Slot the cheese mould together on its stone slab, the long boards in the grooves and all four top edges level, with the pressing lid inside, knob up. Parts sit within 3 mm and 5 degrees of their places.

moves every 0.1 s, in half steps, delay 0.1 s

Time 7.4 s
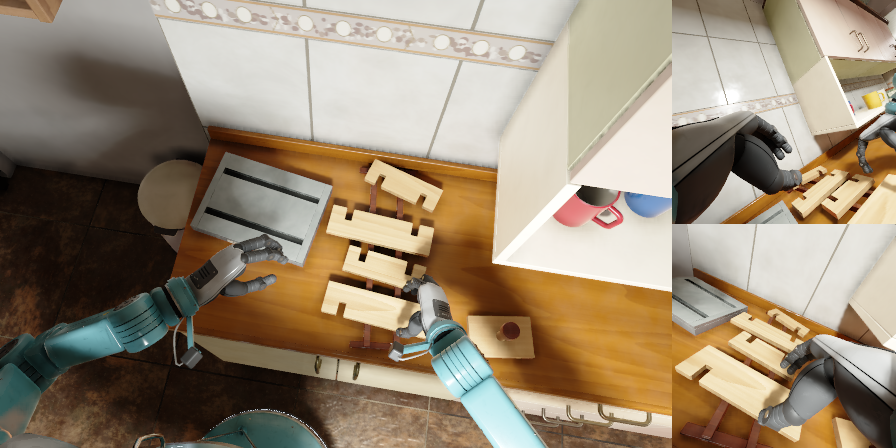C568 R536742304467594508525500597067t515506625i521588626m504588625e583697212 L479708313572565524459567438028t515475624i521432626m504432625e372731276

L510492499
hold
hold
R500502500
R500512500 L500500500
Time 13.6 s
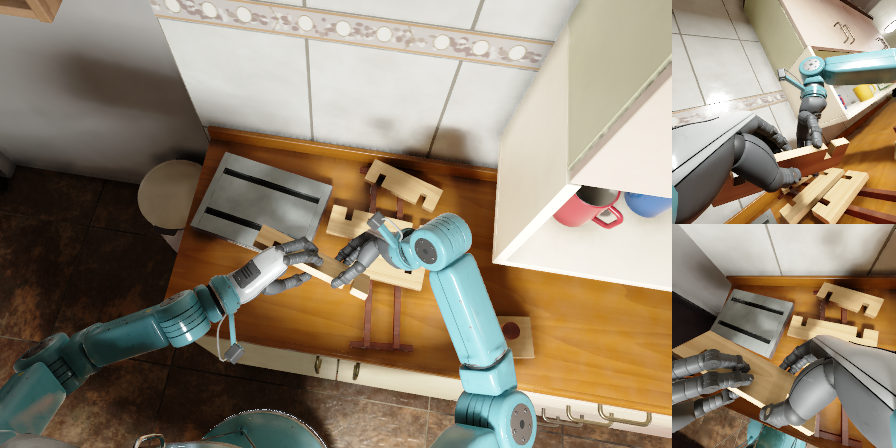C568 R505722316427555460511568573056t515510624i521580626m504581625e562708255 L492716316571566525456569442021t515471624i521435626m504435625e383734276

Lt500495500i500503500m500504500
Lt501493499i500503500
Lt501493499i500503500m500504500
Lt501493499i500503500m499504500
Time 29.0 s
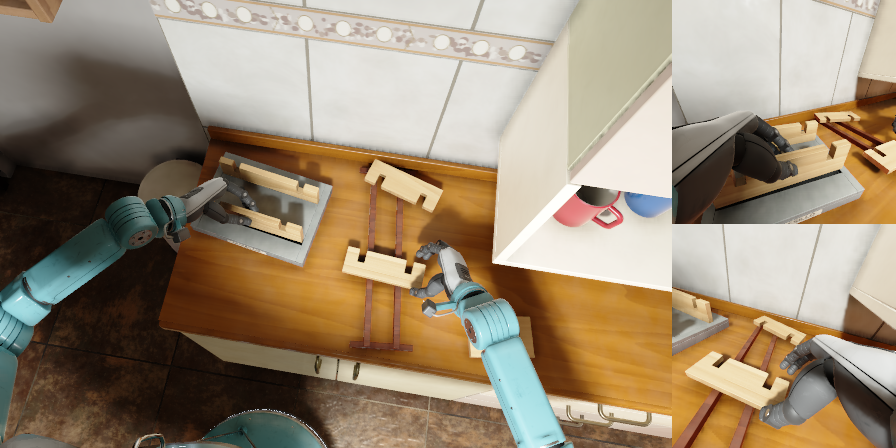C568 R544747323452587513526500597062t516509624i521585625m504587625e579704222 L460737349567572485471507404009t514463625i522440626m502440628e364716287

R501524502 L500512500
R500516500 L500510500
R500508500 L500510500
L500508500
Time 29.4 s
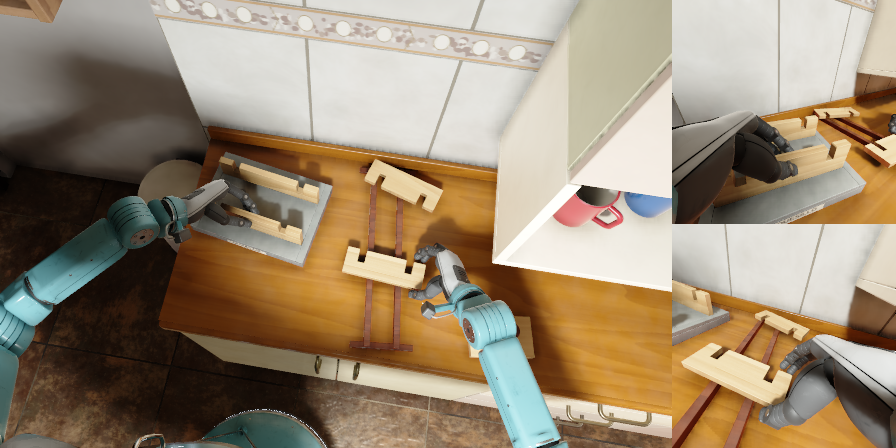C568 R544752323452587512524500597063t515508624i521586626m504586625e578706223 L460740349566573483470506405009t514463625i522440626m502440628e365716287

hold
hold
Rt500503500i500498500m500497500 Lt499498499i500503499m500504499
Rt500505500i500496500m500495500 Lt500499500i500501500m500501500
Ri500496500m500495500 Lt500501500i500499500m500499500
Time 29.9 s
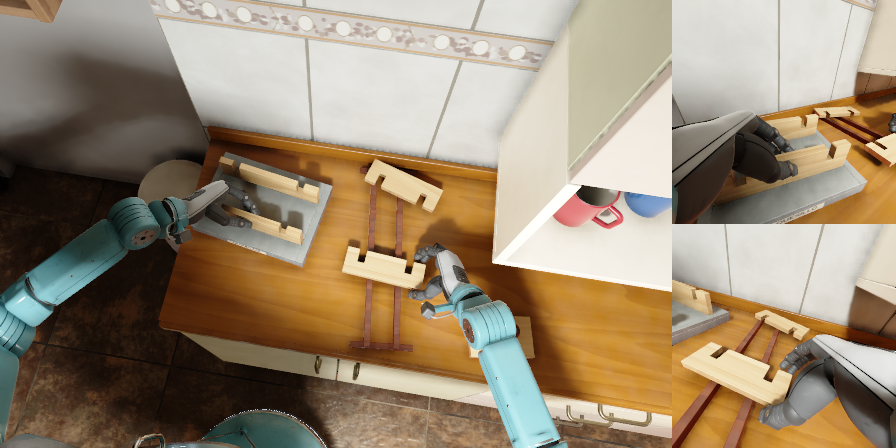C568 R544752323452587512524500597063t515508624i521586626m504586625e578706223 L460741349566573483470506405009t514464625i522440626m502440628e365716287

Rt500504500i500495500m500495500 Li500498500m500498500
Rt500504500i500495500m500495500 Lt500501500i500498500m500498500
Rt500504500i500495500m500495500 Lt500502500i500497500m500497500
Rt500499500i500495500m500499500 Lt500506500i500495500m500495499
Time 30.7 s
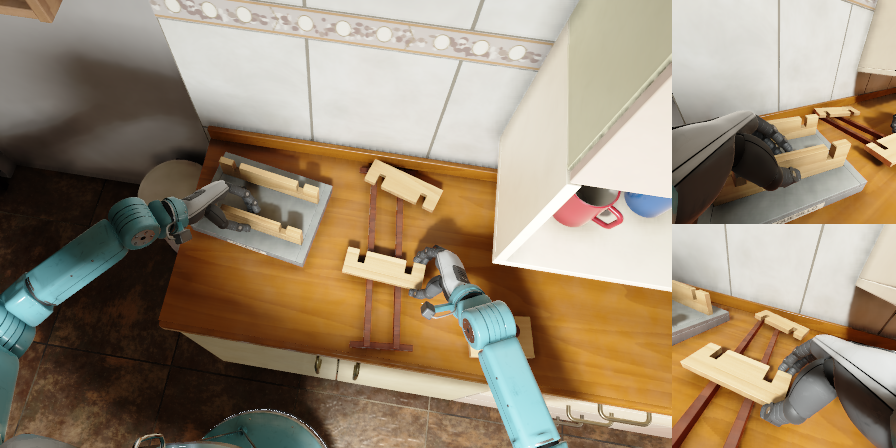C568 R544752323452587512525500597050t515513625i521578626m504578625e578706223 L460741349566573483470506405027t514473625i521430626m503431627e365716287

Rt502529493 Lm501501499
R500498500t502530493i499480496m500488497 L500498500
R500482500 L496482501
R498462501499500502500 L492462500502500501500
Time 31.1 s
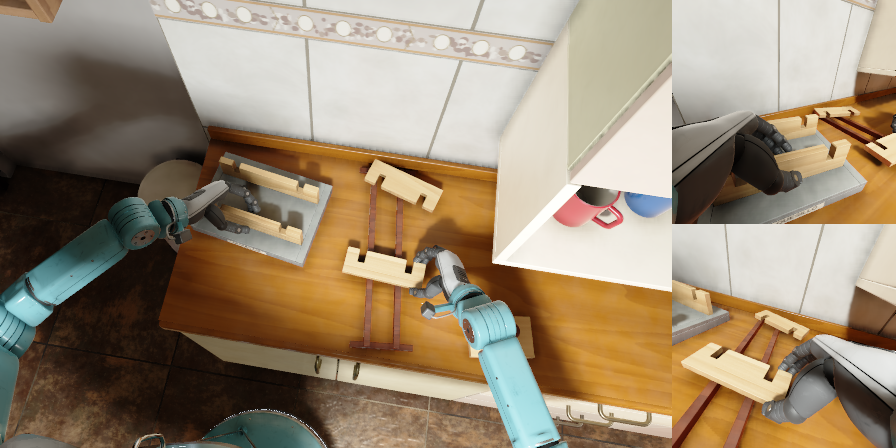C568 R544752323452587512524500597047t515515624i521577625m504578625e578706223 L460741349566573483470506405030t515476624i521431626m504431625e365716287

R487446504493504506500 L495444497508502506500
R473438506486510510500 L500438494516502512500
R461448510479516515500 L512446490524504518500
R453464510475518516500 L520462484527506521500
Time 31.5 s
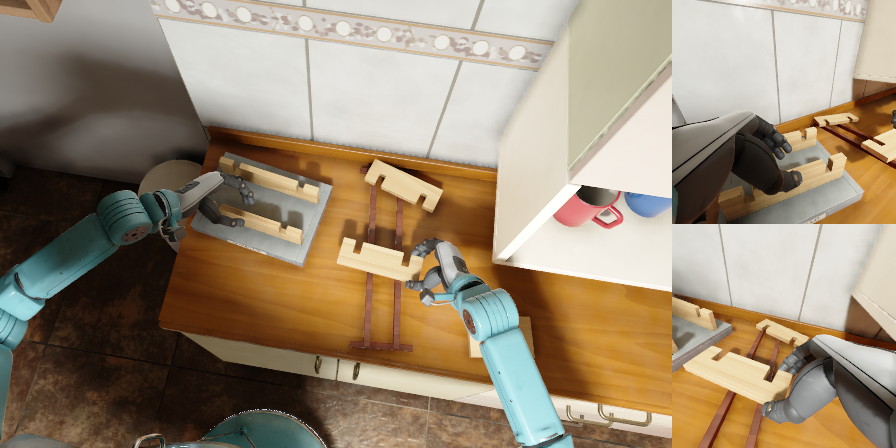C568 R540741324448585509529508595047t515515624i521577625m504578625e579704225 L459729348562578489468512406030t515476624i521431626m504431625e363712289

R451476510474518516500 L526470482529506521500
R451478510474518518500 L526470482531506520500e515484516
R451478510474518518500 L526470482532506522500
R451476510474518518500 L526470482530506522500
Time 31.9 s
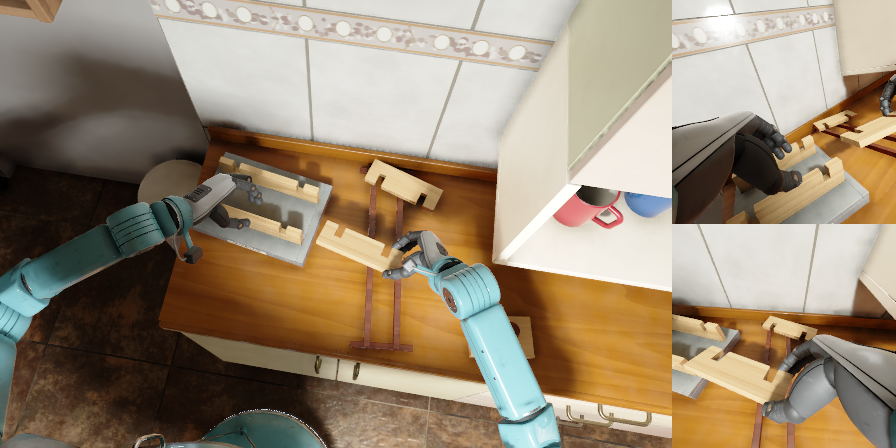C568 R530736326439579501538528588047t515515624i521577625m504578625e575706235 L463724345550586503462525411030t515476624i521431626m504431625e366709292

R453476510474518518500 L526472482530506522500
R452478508474518518500 L527474479530506522500
R450478509474518518500 L525472480530506522500
R450478509474518518500 L525474480529506521500
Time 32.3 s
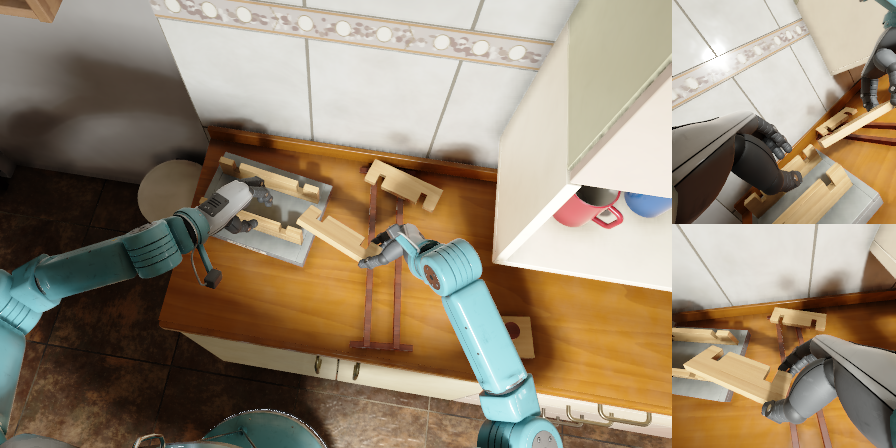C568 R518730328428569495545552573047t515515624i521577625m504578625e570707246 L469717342534591523452538421030t515476624i521431626m504431625e372706296

R451478510474520518500 L526474482531506520500
R450478509474520518500 L526474482532506522500
R452478508474518518500 L526474482530506522500
R452478508474518518500 L526474482530506522500
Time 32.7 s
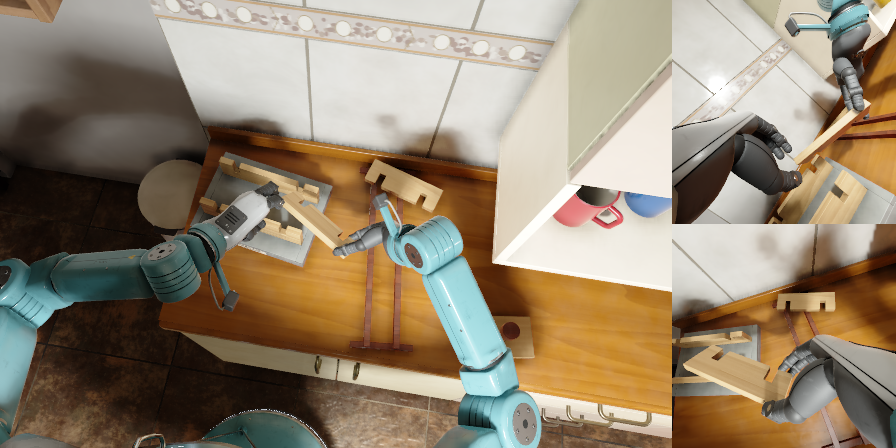C568 R507725329418558494546570554047t515515624i521577625m504578625e563707255 L474711339521588543442547433030t515476624i521431626m504431625e378703299

R453480510474518518500 L523476481529506521500
R454482507475516516500 L523478481529506519500
R464484505481514512500 L519482486522504517500e524476512
R474488504488510508500 L512488492516502512500
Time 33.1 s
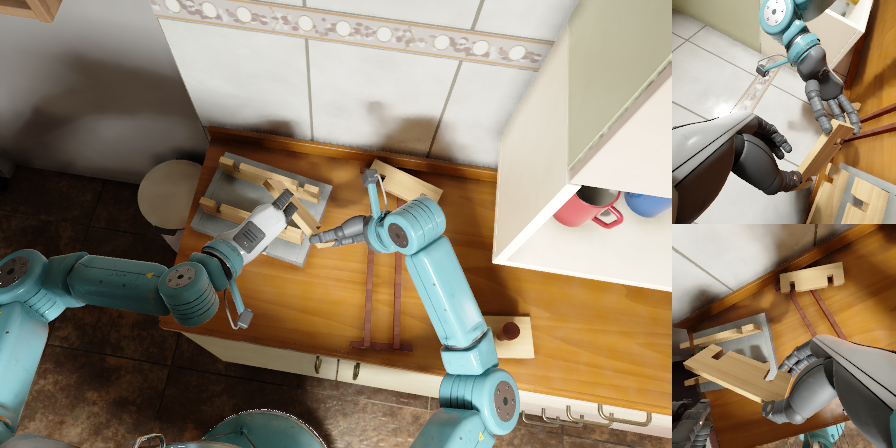C568 R497720331411546495542584534047t515515624i521577625m504577625e557706262 L479706335511579560432550446030t515476624i521431626m504431625e385699302

R488492503495504506500 L507492496508502506500
R496498501
hold
R500500500500500500500
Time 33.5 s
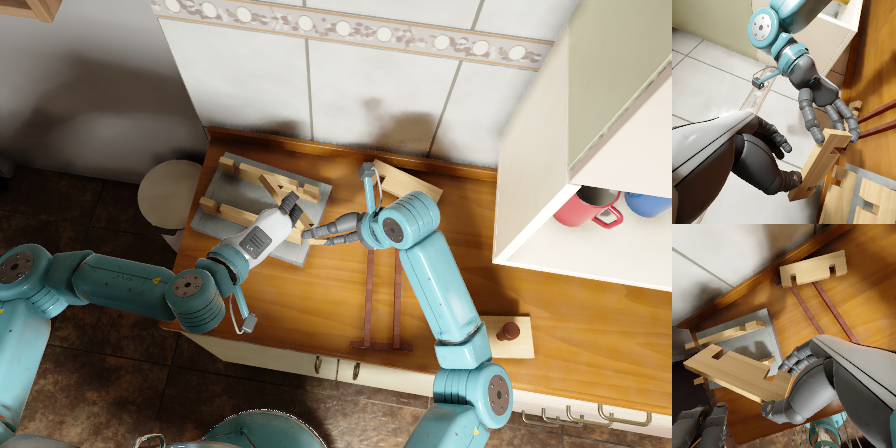C568 R495719332410543496540587530047t515515624i521577625m504577625e554706265 L480704335508576564430550449030t515476624i521431626m504431625e388696303

R500500500 L501504502t500497500i500503500m500503500
L502516512500498500500m500501500
L501530523498494499500t501492499i500506499m500502500
L501540531t500499500i500502500
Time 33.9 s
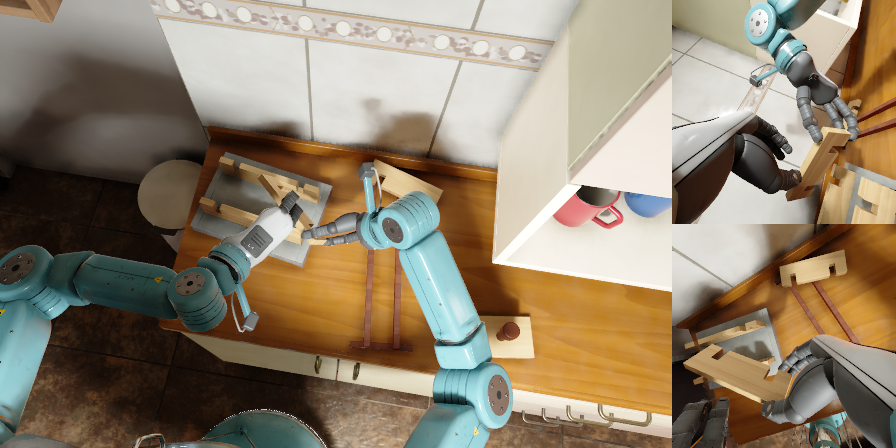C568 R495719332410543496540587529047t515515624i521577625m504577625e554706265 L480707336508577564431550448025t515473624i521434626m504433625e388697303

L504544534t500495499i500504499m500502500
L503540532500498500500t500502500i500498500m500501500
L502532527
L502518514
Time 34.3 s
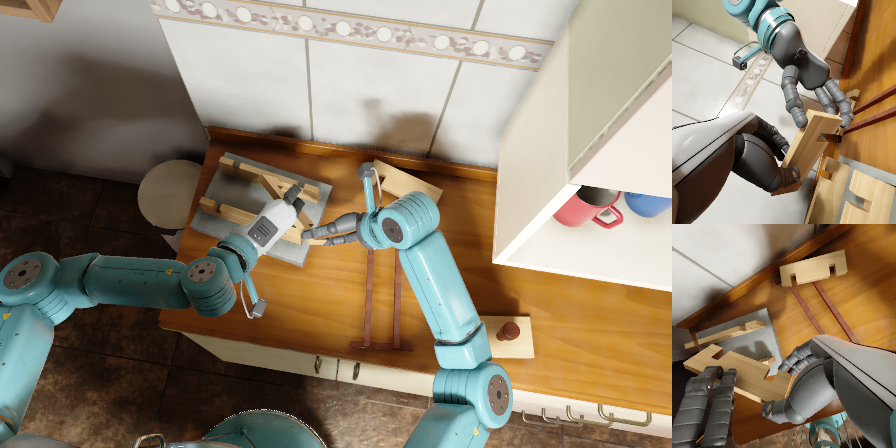C568 R495719332410543496540587530047t515515624i521577625m504577625e554706265 L480715343506577563432550446020t515470624i521436625m504434625e388701301

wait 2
Lt500496500i500503500m500504500
Lt499497501i501503500
Li501503500
Lt500496500i500503500m500504500
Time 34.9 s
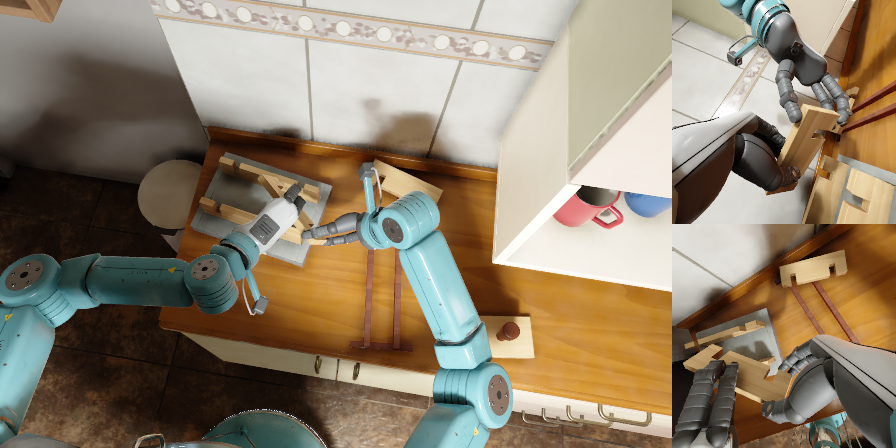C568 R495719332410543496540587530047t515515624i521577625m504577625e554706265 L481717344506577563432550446019t515470624i521436625m504437625e388702301

Lt501494500i500503500
Lt501494500i500503500m500504500
Lt501494500i500503500m500504500
Lt501493499i499503500m499504500
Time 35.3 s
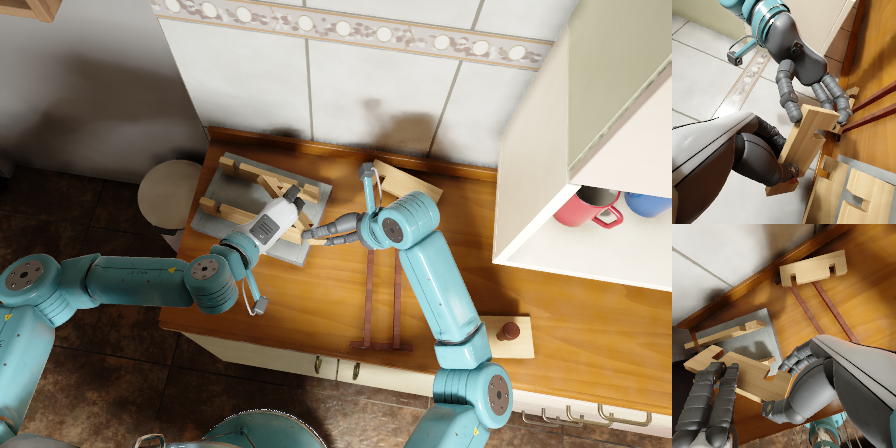C568 R495719332410543496540587530047t515515624i521577625m504577625e554706265 L481717344506577563432550446011t515465625i522439625m504440626e388702301

Lt500491498i499503500
Lt500489497i499503500m499504500
Lt500489497
Rt501530493m501489499 Lt500489497
Rt500523495i500485497m501492499 Lt499489497i501503500
Rt500508499i500495499m500497499
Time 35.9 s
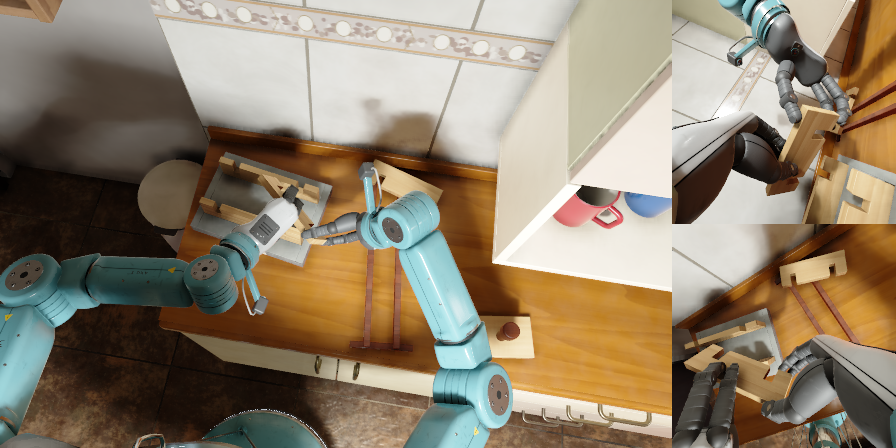C568 R495719332410543496541587529047t516515625i521577625m504577625e554706265 L481717344507577563432550446009t515464625i521440626m503440628e388702301

Rt500499500i500501500m500500499
Rt500499500i500501500m500501499
Rt500499500i500502500m500502500
Rt500498500i500502500m500503500
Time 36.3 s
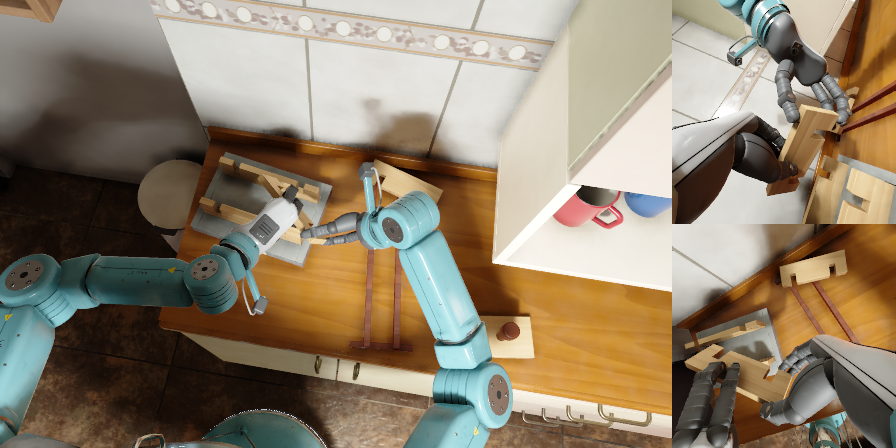C568 R495719332410543496540587529051t516513625i521579625m504578625e554706265 L480717344506577563432550446009t514463625i522440627m503440628e388702301

Rt499495500i500505500m500506500
Rt499493500i500507500m500507500
Rt499496500i500505500
hold
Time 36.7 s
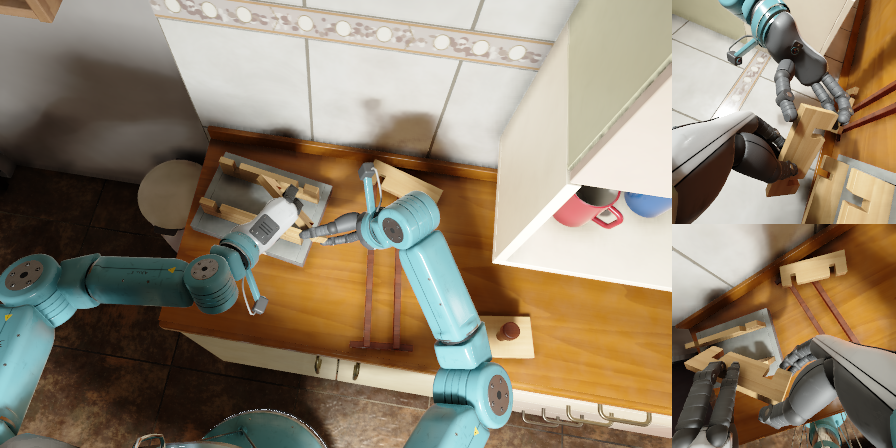C568 R495719332410543496540587530063t516507625i521585625m504585625e554706264 L480717344506577563432550446009t514463625i522439627m502440628e388702301

R502498499
R515492502
R535486506501500498500
R559488516505494490500 L501500502497504505500
R576494523510490485500 L502500506493508512500
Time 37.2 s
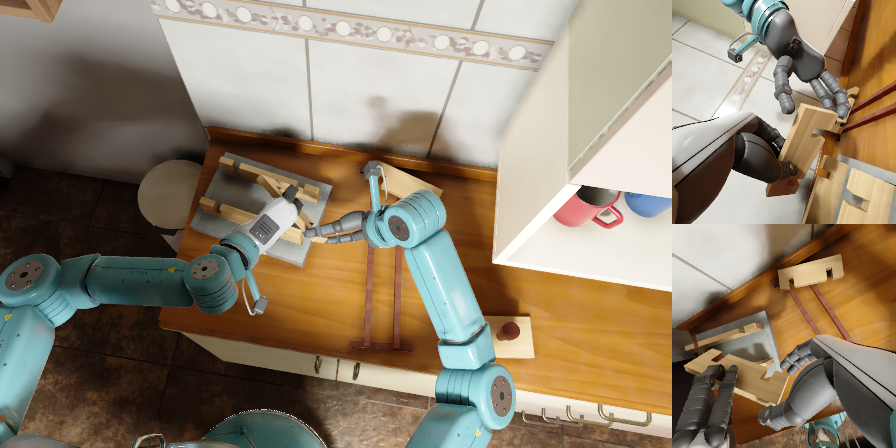C568 R498717332410544496541586530064t515507625i521586625m504587625e556705264 L480717344506577563432550446009t514463625i522439627m502440628e388702301

R579502529515486479500 L501500510489510520500
R574512530515484475500 L503500510487514525500
R566518533517482472500 L505500509483518528500e509450516
R562520534519482471500 L503500510483518528500e513448515
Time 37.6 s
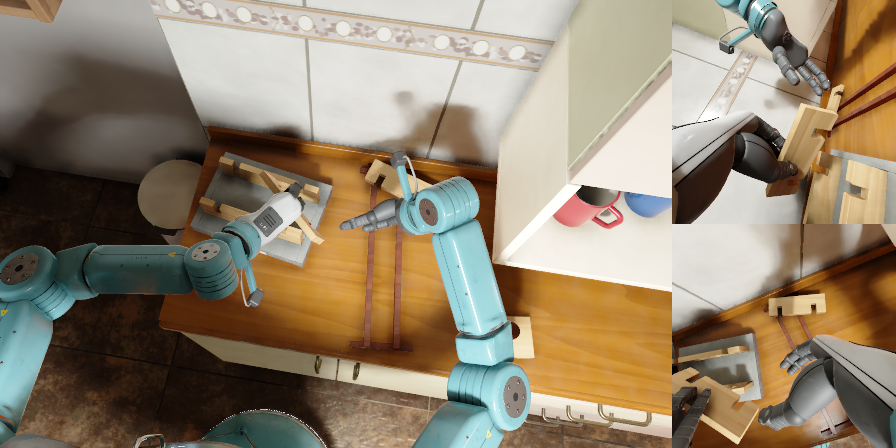C568 R515718338418557492549576542064t515507625i521586625m504587625e559699265 L481717346500582557422536449009t514463625i522439627m502440628e389696303

R556524533519482471500 L503500510483518528500
R551526533519484471500 L503500510483518528500
R545528532519484471500 L503502512483518528500
R541530534517484472500 L503502512485520527500
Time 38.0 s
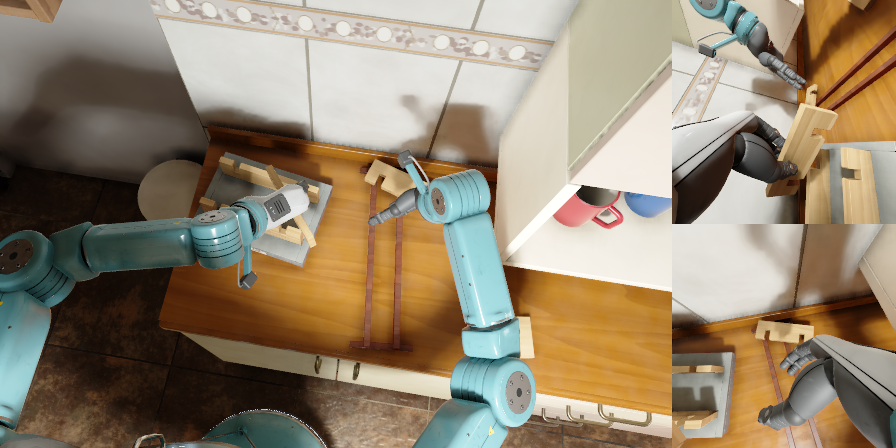C568 R527724345433573491556559558064t515507625i521586625m504587625e559696266 L481717347489587547411513457009t514463625i522439627m502440628e393686306

R539532534517482472500 L503502512487524525500
R539532534519482471500 L502502512488528522500
R539532534519482471500e500498500 L502502512490532515500
R539534534517484474500 L502504512492534509500
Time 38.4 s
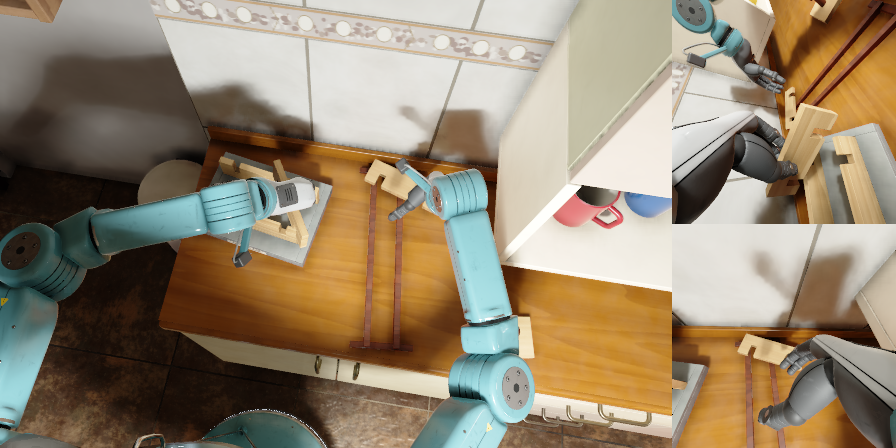C568 R537731352450587493558538572064t515507625i521586625m504587625e558696267 L481718350480589541404491473009t514463625i522439627m502440628e398681306

R539532534519484473500 L500504513494536502500
R537534533519482471500 L498504513496536495500
R537532533517482472500 L495502512500534487500
R534532531515484475500 L495504510501534483500
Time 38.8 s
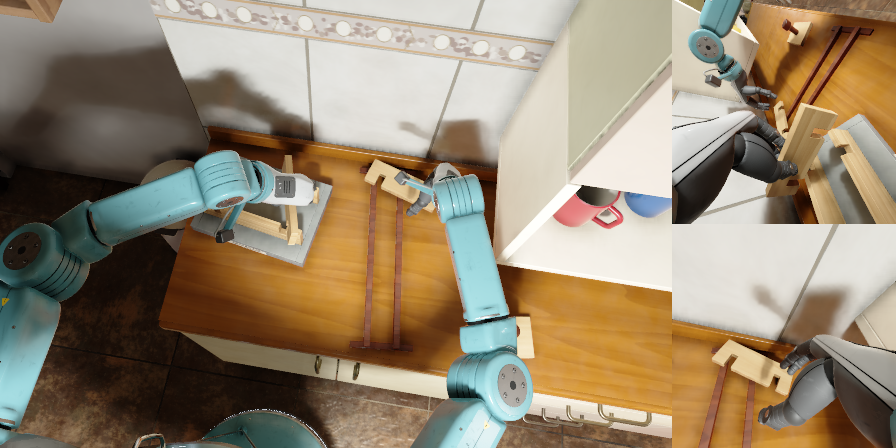C568 R546738360469595500553517583064t515507625i521586625m504587625e558697267 L482719352489591541401489499009t514463625i522439627m502440628e398681306

R528524525513488481500 L495504510503534482500
R521518515511492486500 L497504511503532482500
R511508507506496492500 L495512512503532480500
L497520509501530483500
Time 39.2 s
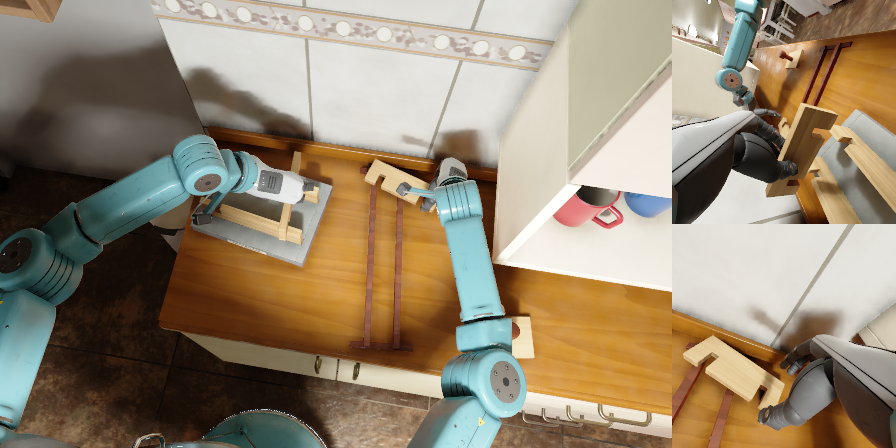C568 R553744365483598507546502589064t515507625i521586625m504587625e556698267 L482720355511590542403501523009t514463625i522439627m502440628e394687305

L498530507501518489500
L501534502501508496500
L500524500
hold
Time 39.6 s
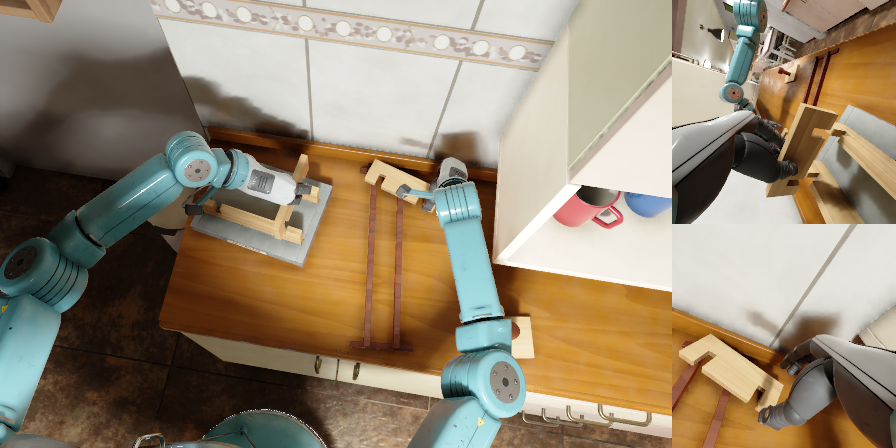C568 R553744366485599508546500589064t515507625i521586625m504587625e556698267 L482725356525588540407509537009t514463625i522439627m502440628e394693304

hold
L500500500
R502502499 L500502500
R502510499 L499508498502502501500
R500522500 L498518499505502503500
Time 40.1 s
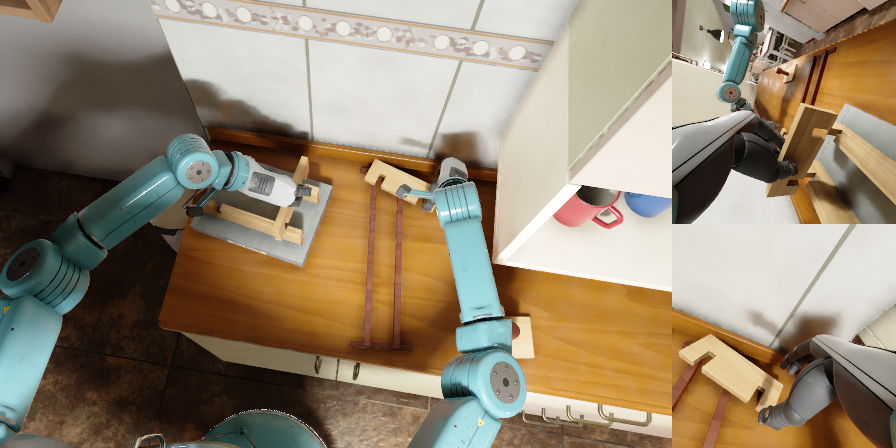C568 R553744365485599508546500589064t515507625i521586625m504587625e556698267 L482727356525588540408509537009t514463625i522439627m502440628e394693304

R501528502 L498528501
R500530500 L498532501
R500528500 L500532500
R498522501 L500528500e499506498
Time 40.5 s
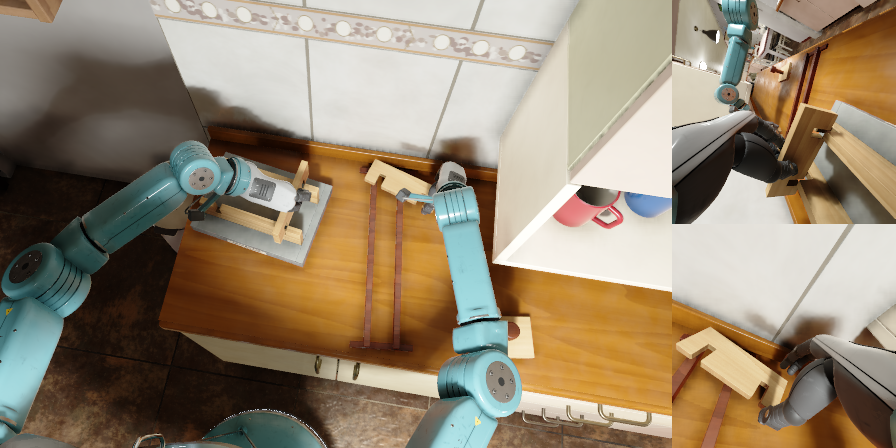C568 R554748366485599508546500589064t515507625i521586625m504587625e555700267 L481731356524587542408507538009t514463625i522439627m502440628e394696303

R498512501 L500524500
L498522501
L499522498
R502500499 L502522499
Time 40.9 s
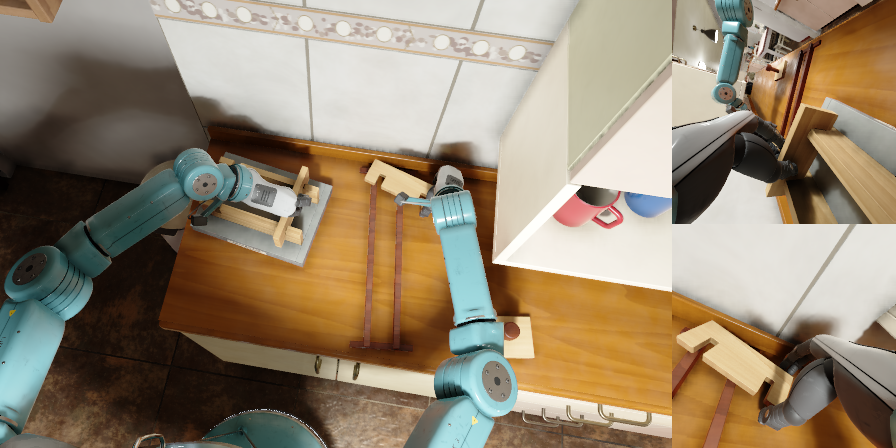C568 R553752366485599508546500589064t515507625i521586625m504587625e554702267 L481738356524587542408507538009t514463625i522439627m502440628e394698303

L500520500
L500516500
hold
hold
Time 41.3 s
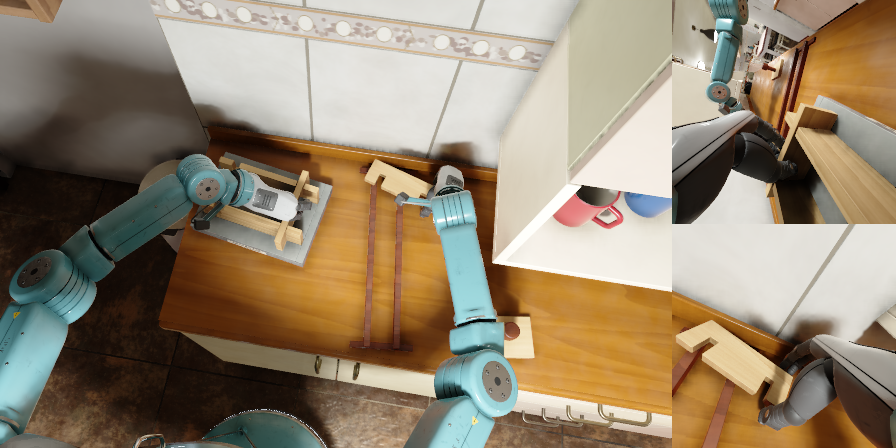C568 R554752366485599508546500589064t515507625i521586625m504587625e554702267 L481742356524587542408507538009t514463625i522439627m502440628e394700302

hold
Rt500505500i500495500m500495501 Lt499499499i500502499m500503499
Lt501500500i500500501m500501500
Rt500505500i500495500m500495500 Lt500501500i500499500m500499500
Rt500504500i500495500m500495500 Lt500501500i500498500m500498500
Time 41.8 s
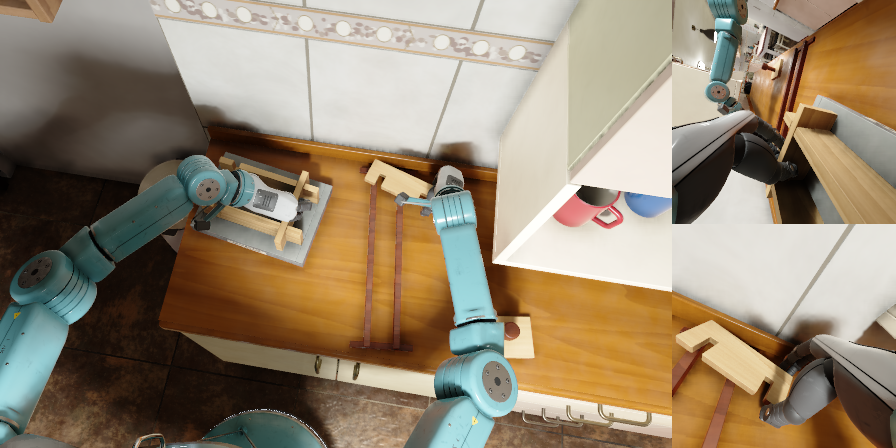C568 R554752366485599508546500589056t515511625i521582625m504583626e554702267 L481742356524587542408507538011t514464625i523438628m502439628e394700302

Rt500504500i500495500m500495500 Lt500502500i500497499m500497500
Rt500504500i500495500m500495500 Lt500502500m500497500
Rt500499500i500501500m500498500 Lt500507500i499495499m501494499
Rt500510499i500494499m500497499 Lt501510499i499493498m501492497
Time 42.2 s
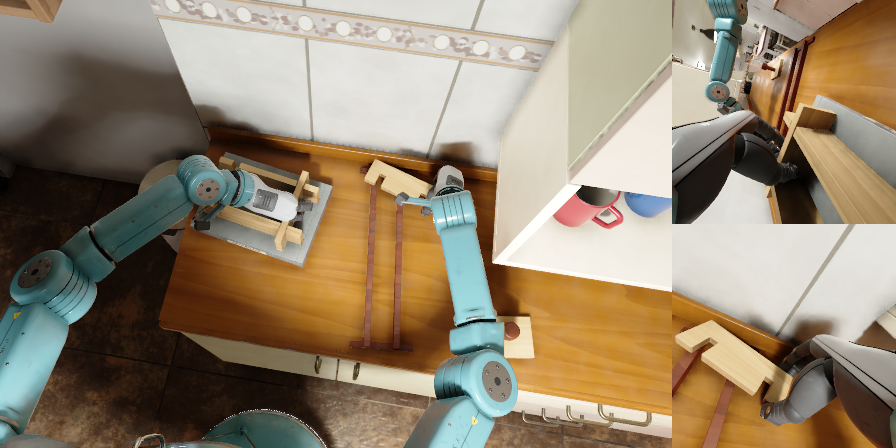C568 R554752366485599508546500589051t516512625i521578626m504578626e554702267 L481742356524587542408507538016t514466625i523436627m502436628e394700302

Rt501522496i500487497m500494498 Li499495498m501495497
Rt502531493i499481496m500491497
Rt502529494 Lt500502500i499500500m501500500
Rt502530493i499480496m501489498 Li500501500
